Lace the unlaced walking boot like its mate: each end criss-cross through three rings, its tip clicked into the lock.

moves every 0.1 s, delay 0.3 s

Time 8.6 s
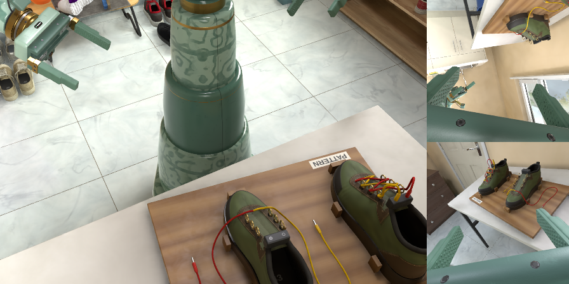C549 R444641418587538469465505407110e391574491 L555646471445538426561458433110e561589570

hold
R500499500
L500499500
Re497502502 Le501503503
Re495504503 Le502506505
Re494505503 Le502508506
Re494505503 Le502508506
Re493506504 Le502510506
R500499500e492507504 Le503511507
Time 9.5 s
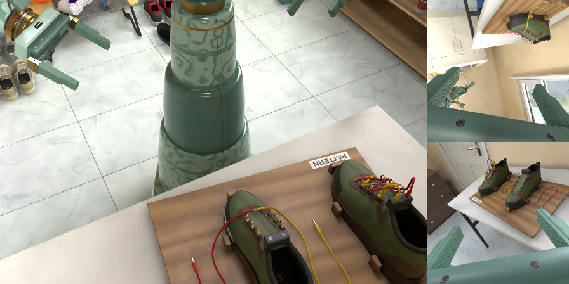C549 R444641418587538469465505407110e390575492 L555646471445538426561458433110e561590571

Re492508505 Le504512508
Re491509504 Le504514508
Re490509504 Le505515508
R501499501e490509504 L500499500e506515508
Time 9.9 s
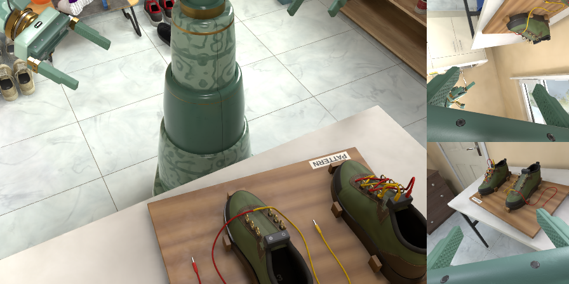C549 R444641418587538469465504407110e387578493 L555646471445538426561458433110e562594574

Re491509504 Le506515508
Re491510503 Le505516507
Re492510503 Le506516507
Re492510502 Le506516506
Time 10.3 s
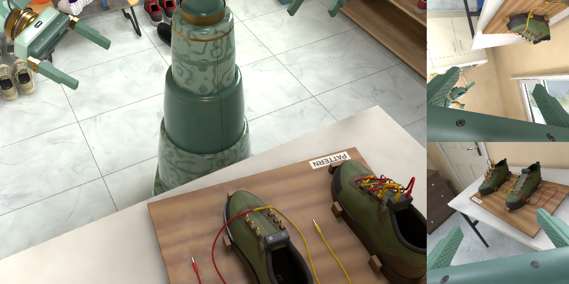C549 R444641418587538469464505407110e383581495 L555646471445539426561458433110e564601577

Re492510502 Le507516506
Re492510502 Le507516505
Re493510502 Le507517504
Re493510502 Le507517504
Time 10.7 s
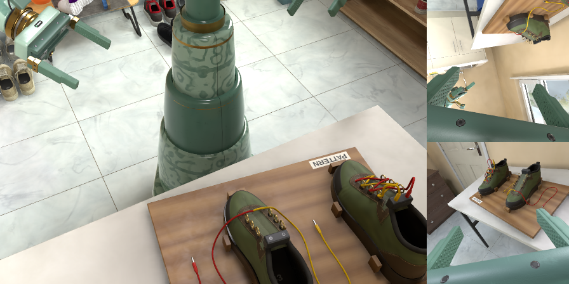C549 R444641418587538469464505407110e379585497 L555646471445539426561458433110e567608580

R501500500e493510501 Le507517504
Re494510501 Le508517503
Re494510502 Le508517503
Re495511502 Le508518502
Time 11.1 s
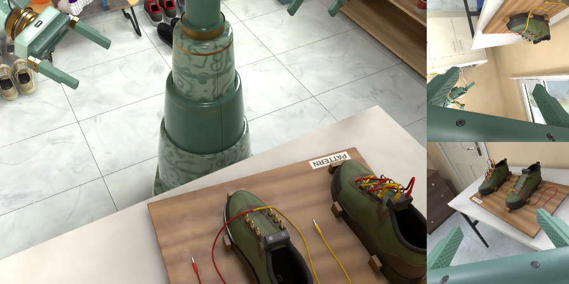C549 R444641418587538469464505407110e375589498 L555646471445539426561458433110e570615582

Re495510502 L500500500e507516501
Re496508501 Le506513501
Re497507501 Le505511500
R501500500e498506501 Le504509500
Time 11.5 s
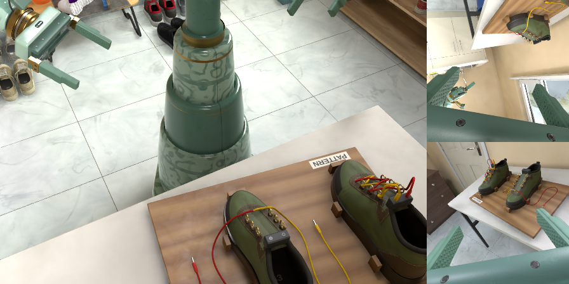C549 R444641418587538469464505407110e373594498 L555646471445539426561458433110e574622584

R500501501e499506501 L499501500e503508500
Re499505500 Le503506500
hold
hold
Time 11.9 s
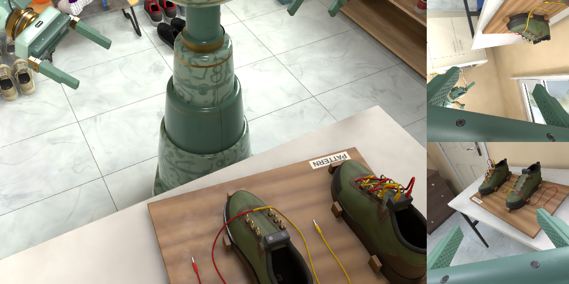C549 R444641418587538469464504407110e371597499 L555646471445539426561458433110e576627584

hold
hold
B501501498
B506503488
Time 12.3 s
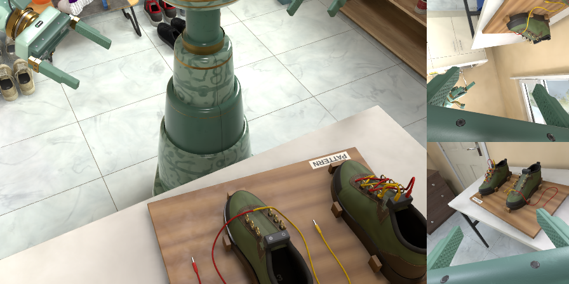C549 R444641418587538469464505407110e371598499 L555646471445538426561458433110e577629584

R501500500 B514506473
L502501498 B521510458
B527513446
B532515437
B534515433
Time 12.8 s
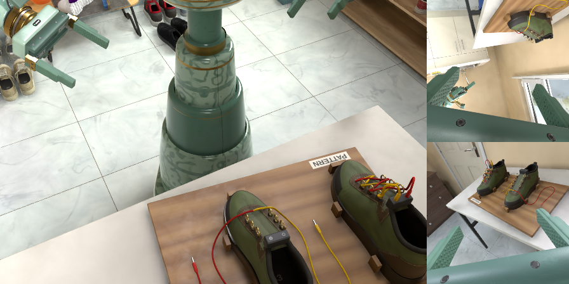C549 R442641419586538465461504408110e372598502 L555646467442538428558457431110e581629579

B535515431
B534515434
B529514442
B524512452
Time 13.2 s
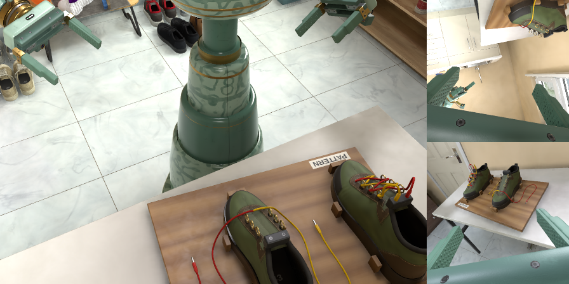C549 R436641420578538450445504417110e381598515 L555647447430538440545458421110e601629552

B517508466
B509504482
hold
hold
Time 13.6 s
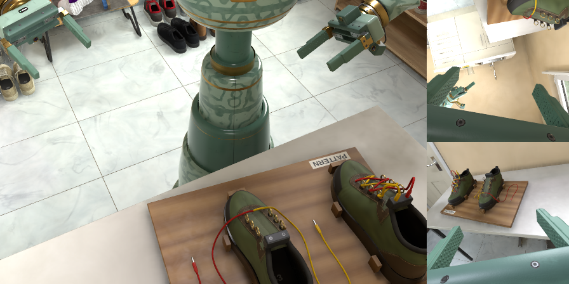C549 R429641422568538437431505428110e392598526 L551647428420538453530458415110e615629524

hold
hold
hold
hold
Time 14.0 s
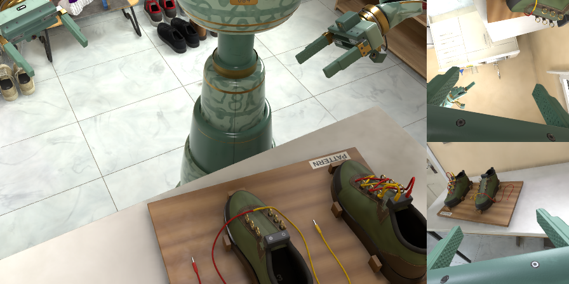C549 R427641423566538435429505430110e394598527 L549647425419538456527458414110e616629518

hold
hold
hold
hold
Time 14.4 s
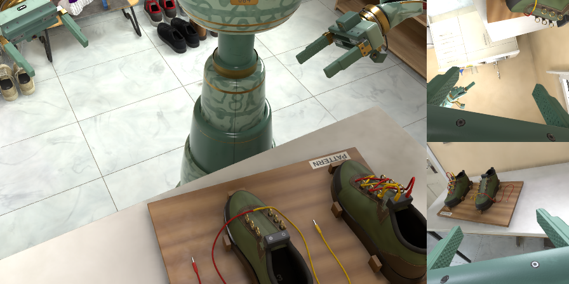C549 R427641423566538435429505430110e394598527 L549647425419538455527458414110e616629518

hold
L500499497499499499500
L501499493497499498500
L502499489494498498500e501501495
L503498484492497497500e501501494
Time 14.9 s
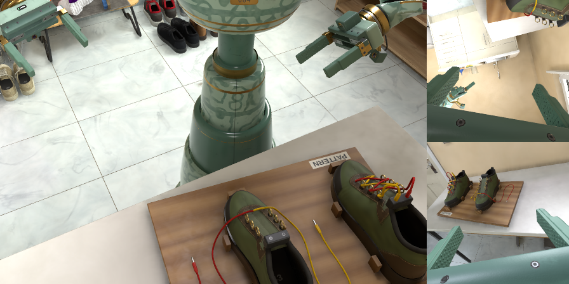C549 R427641423566538435429505430110e394598527 L549647425419538455527458414110e616629518

L505496480490496495500e500503492
L506494476488495494500e499504491
L506491472485494493500e499504489
L506487469482493492500e499504487
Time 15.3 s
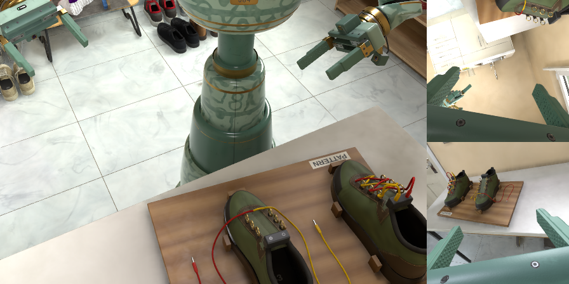C549 R427641423566538435429505430110e394598527 L550646420422537450528450418110e616630516

L508483466480493491500e499504485
L508479464477493490500e499505483
L508473463474492489500e498505481
L507466464471492488500e498504479
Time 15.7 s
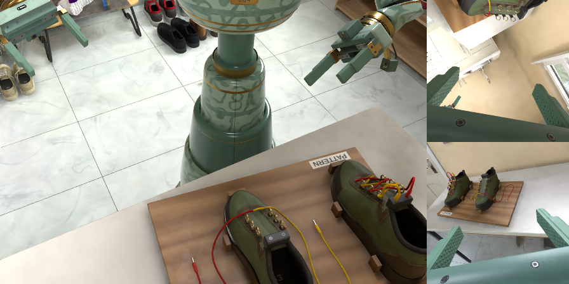C549 R427641423566538435429505430110e394598527 L552642408430532436529431434110e616631511

L505460466469492487500e498503478
L503453469466492486500e497503476
L500446475464493485500e497502475
L496441482461494484500e498501473
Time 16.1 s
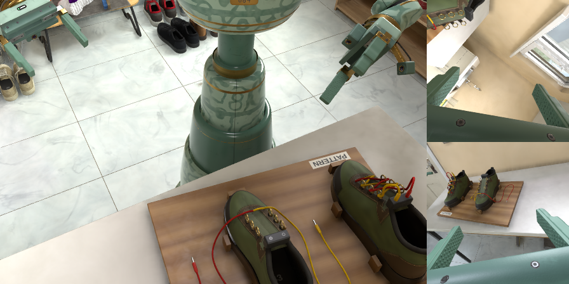C549 R427641423566538435429505430110e394598527 L555631393442515420521408468110e616633503

L490437491458494484500
L484436501456495484500e498499470
L478436511454497483500e499496469
L472441522452498482500
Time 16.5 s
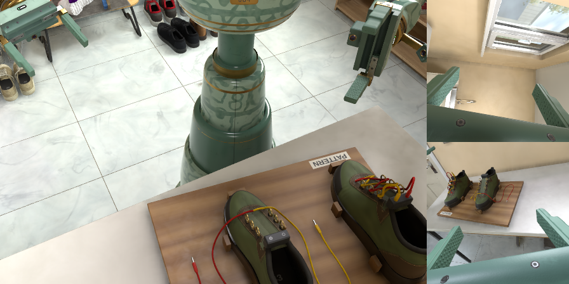C549 R427641423566538435429505430110e394598527 L555608381450481415500402522110e615634491

L465448533450500482500
L462459542450502482500e499490467
L460471549449504481500e498488467
L458487554449507480500e499486466
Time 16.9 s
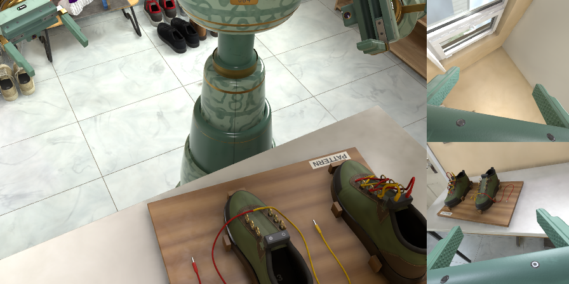C549 R427641423566538435429505430110e394598527 L546581386445442440476442578110e614632478

L460503556449510480500e499483466
L466518553451512479500e499481467
L473531549455516477500e499480469
L482542544463520474500e500480471
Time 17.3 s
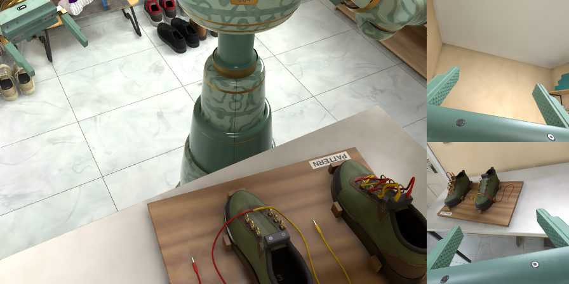C549 R427641423566538435429505430110e394598527 L531569403428432486473509596110e613628464

L492549538470521470500e500480475
L501552528475519467500e500479477
L505552513467515470500e500473473
L501542495456513485500e500467470
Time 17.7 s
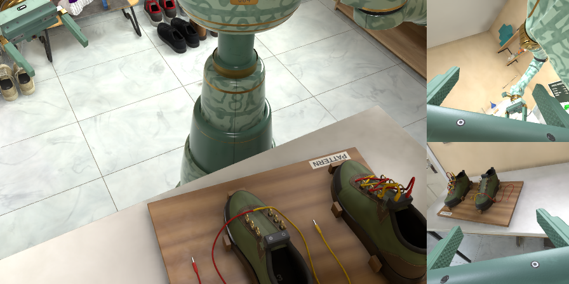C549 R427641423566538435429505430110e394598527 L517581428415474545510577563110e612620451

L497530483450515499500e500463471
L497522478450518506500e500463475
L501519475453521506500e501464479
L505517473455523504500e501464482
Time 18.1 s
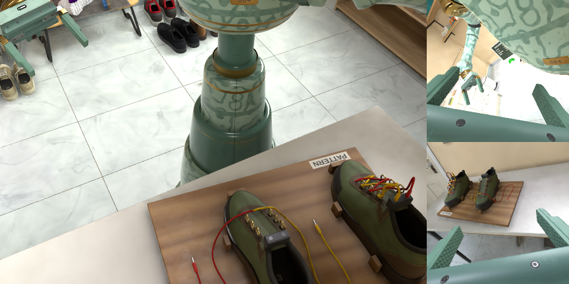C549 R427641423566538435429505430110e394598527 L517602433427532560549586514110e612610440

L508514470457524502500e501464485
L510511468459525501500e502464488
L513509468463526498500e501465490
L516506467466527496500e500467492
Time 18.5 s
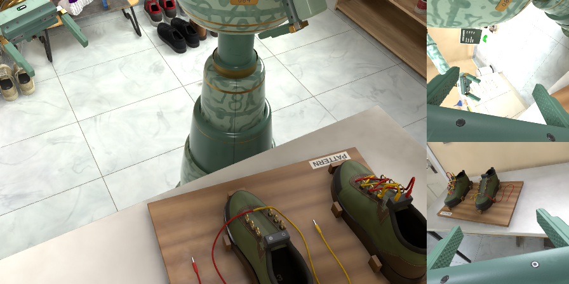C549 R427641423566538435429505430110e394598527 L517611423440565546534573440110e612594431

L517502467468527494500e500468494
L518499468471526493500e500471496
L519497468473525492500e501471498
L520495469475524490500e501471499
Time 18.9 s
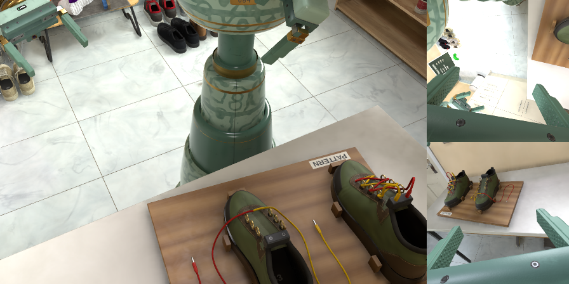C549 R427641423566538435429505430110e394598527 L522615408454586522501526403110e612579426

L521493471478523489500e501474500
L520491473482521489500e501477501
L519490475484519489500e499478501
L517489478485517489500
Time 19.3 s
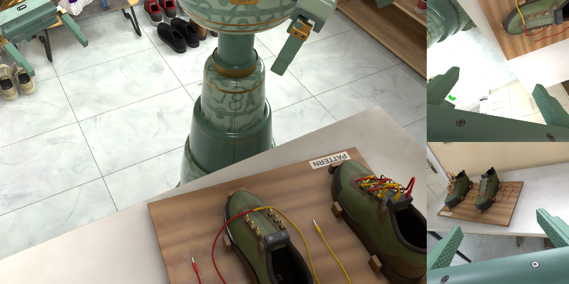C549 R427641423566538435429505430110e394598527 L529615396467595502469491405110e613566425

L516490482488515490500
L515490484490513491500
L513491486492510492500
L510492489493508493500
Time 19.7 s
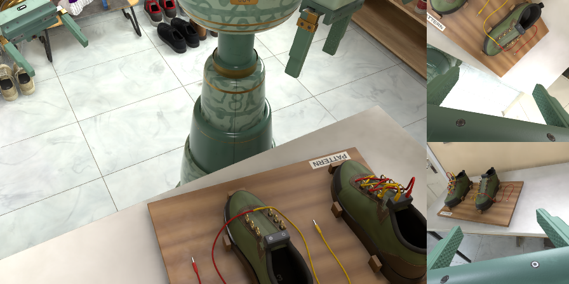C549 R427641423566538435429505430110e394598527 L537611384481597483439475425110e613557426

L508494492495507495500
L506496494496505496500
L503497497
hold
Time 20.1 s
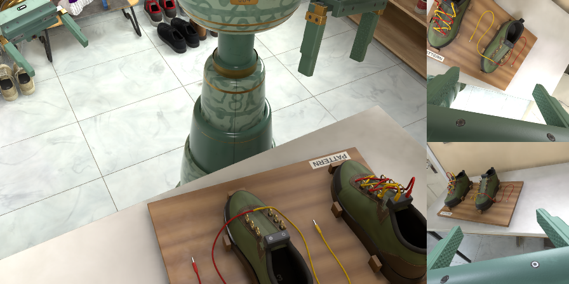C549 R427641423566538435429505430110e394598527 L543607377489595472423474441110e613552427

L500499500500500500500
hold
hold
R500501500 L500501500
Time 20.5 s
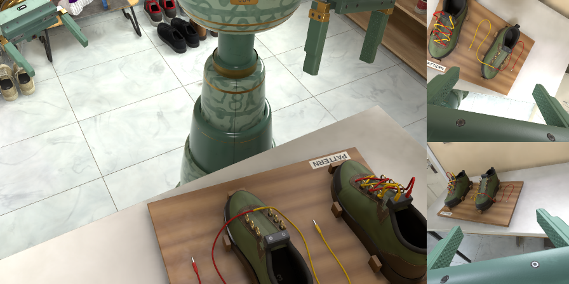C549 R427641423566538435429505430110e394598527 L545605375492594468419475447110e613551427

R500504500e502507501 L500504500e499501500
R500509500e503514501 L500509500e499505500
R500513500e503518501 L500514501e500511500
R500517500e503521501 L500519501e500516499
R500522500e504524501 L501522500e500520499
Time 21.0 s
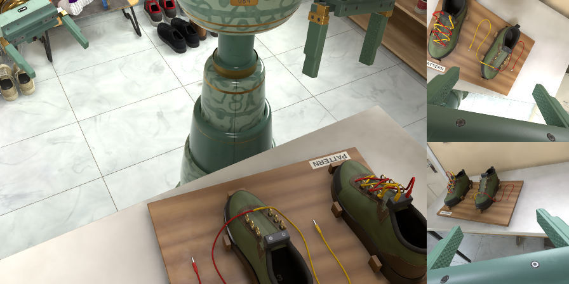C549 R427642423566538435429505430110e394599527 L545606375492594468419475447110e613551427

R500526500e504526500 L501525500e500522498
R500525500e503525500 L500525500e500522498
R500521500e502523500 L500521500e500520498
R500521501e503522500 L500521500e500520498
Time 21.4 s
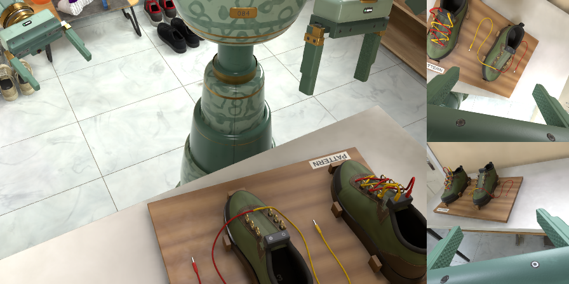C549 R427651423566538435429505430110e396608527 L545616375492595468419475447110e613557427

R500520501e503521500 L500520500e500519498
R500519500e502520500 L500519500e501519498
R500517500e501519500 L500517500e501518498
R500519500e502520500 L500520501e501520498
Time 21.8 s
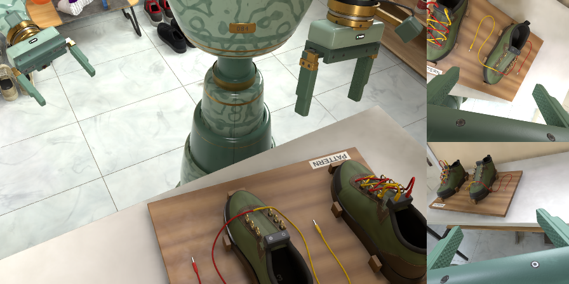C549 R427662423566538435429505430110e397619527 L545626375492594468419475447110e614567426

R500520501e502521500 L501521501e501520497
R501521500e502521500 L501520500e501520497
R501522500e503522499 L500521500e501521497
R500520500e503521500 L499520500e500520497
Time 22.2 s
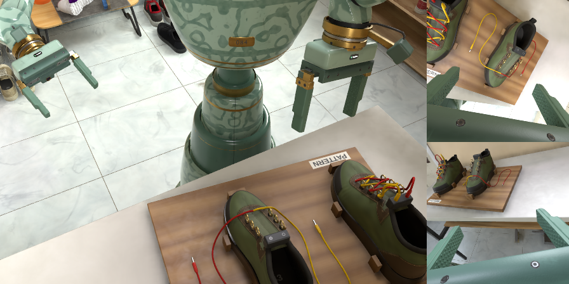C549 R427670423566538435429505430110e398627527 L545635375492595468419475447110e614575425

R500520501501500500500e502520500 L500520500e500520497
R500521501e502521500 L500521501e501521496
R500522500e503522499 L500522500e501522496
R500519500e503521500 L500520500e501520496
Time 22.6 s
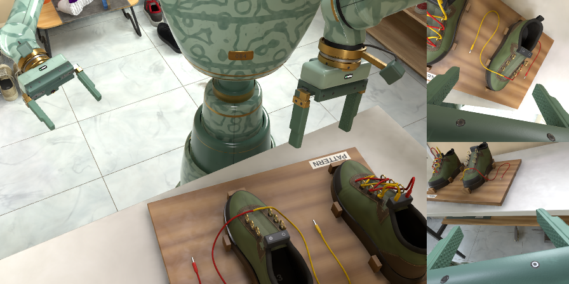C549 R427679423566538435429505430110e399637527 L545644375492594468419475447110e615584424

R500521500e504521500 L500521500e501521496
R500519500e503520500 L500519501e501519496
R500519500e503520500 L500519500e502519496
R500521501e504521500 L501521501e502521496
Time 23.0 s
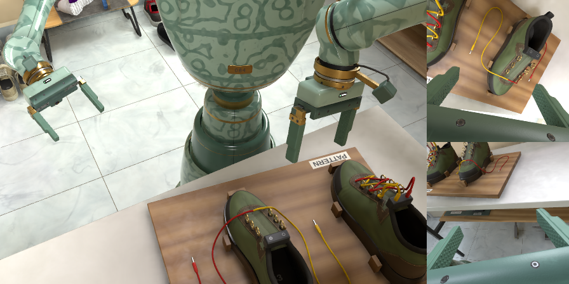C549 R427688423566539436429505430110e400646527 L545653375492594468419475447110e615593423

R500520500e504521500 L501520501e502521496
R501517500e504520500 L500516500e502519496
R501513500499500500500e504517501 L500512500e501516496
R500507500e503511501 L500507501e501509498
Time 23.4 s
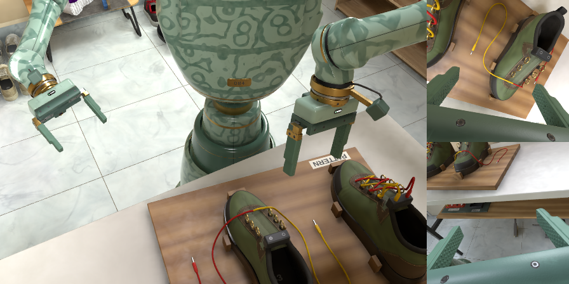C549 R427696423566539436429505430110e402655527 L545661375492594468419475447110e616602421

R500503501e502506500
hold
hold
hold
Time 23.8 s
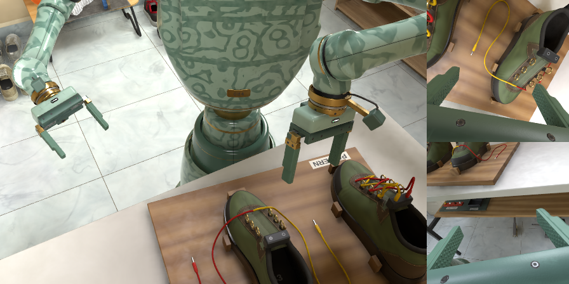C549 R427702423566538435429504430110e403662527 L545667375491594468419475447110e617609419

hold
R504498498502501498500 L500500500500500500460
R509495494505502495492 L500500500500500500460
R518490487509504490500 L500500500500500500460
R526485481514506485492 L500502500500500500460
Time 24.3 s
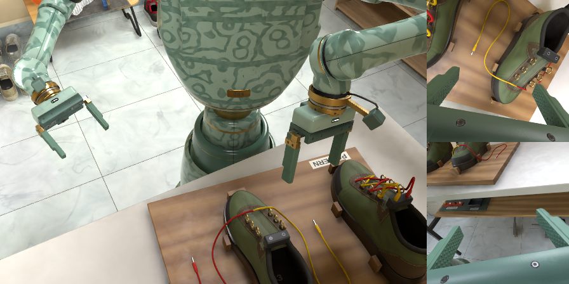C549 R427702423566538435429504430110e404663527 L545667375492594468419475447110e617609419

R533480476518507481500 L502508499502502498463
R538478473520508478491 L505517497505505497500
R540477471521509477500 L509529495508508495500
R540477471521509477492 L513540493511511493500
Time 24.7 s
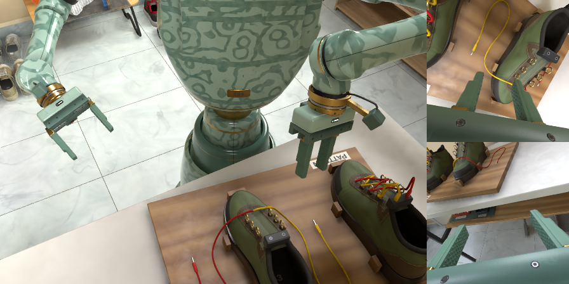C549 R434698417568537436427524436094e400662523 L545667375492594468419475447029e617609419

R540476470521509477500 L514544492512513493500
R538477472520509478491 L513544493512513493500
R527483481514507484500 L510531495508508495500
R514490490507504491500 L505515497503503498500
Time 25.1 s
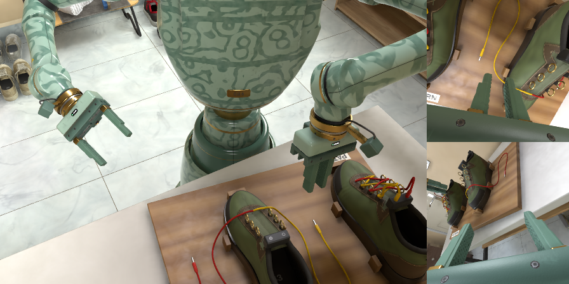C549 R451689405572532438436565459077e389659506 L549679372496598480412488455020e614613417

R509493495504502494500 L502506499
R509494495504502495500 L502507500
R509495493505502495500 L503508498500500499500
R510495493505502495500 L503507498
